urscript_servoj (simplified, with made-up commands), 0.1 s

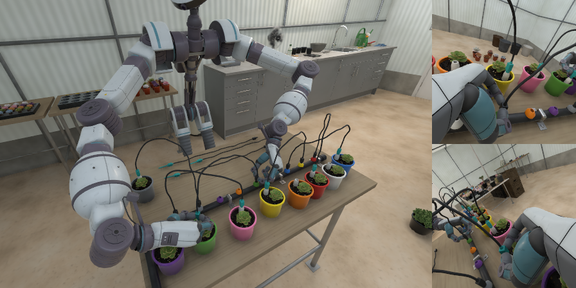R joints 80 42 -71 45 140 -81 -32, 764 -306 113, -57 63 -53, 76 65 -4, 0, tips 22 44 133, 27 72 136, 8 56 78. L joints 84 46 -99 107 12 -23 124, 677 -8 62, -1 -75 -67, -100 0 1, 0, tips 24 -44 133, 27 -72 136, 9 -56 78. Torso joints 506. Base. Camera 1145 -426 637, -75 37 -54, 46 89 -3
right: servoj([1.4031, 0.7354, -1.2356, 0.7919, 2.4475, -1.4208, -0.5516])
right: rq_move(255)
right: set_thumb([0.022, 0.044, 0.133])
right: set_index([0.027, 0.072, 0.136])
right: set_middle([0.008, 0.056, 0.078])
left: servoj([1.4728, 0.8091, -1.7264, 1.8601, 0.2149, -0.3940, 2.1598])
left: rq_move(255)
left: set_thumb([0.024, -0.044, 0.133])
left: set_index([0.027, -0.072, 0.136])
left: set_middle([0.009, -0.056, 0.078])
set_torso([0.506])
set_base([0.000, 0.000, 0.0000])

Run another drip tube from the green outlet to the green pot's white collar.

right: servoj([1.4053, 0.7324, -1.2371, 0.7863, 2.4485, -1.4328, -0.5346])
right: set_thumb([0.022, 0.043, 0.133])
right: set_middle([0.009, 0.056, 0.078])
left: servoj([1.4783, 0.8107, -1.7297, 1.8645, 0.2218, -0.3970, 2.1572])
left: set_thumb([0.025, -0.043, 0.133])
left: set_index([0.028, -0.072, 0.136])
left: set_middle([0.009, -0.056, 0.079])
set_base([0.000, 0.000, 0.0001])
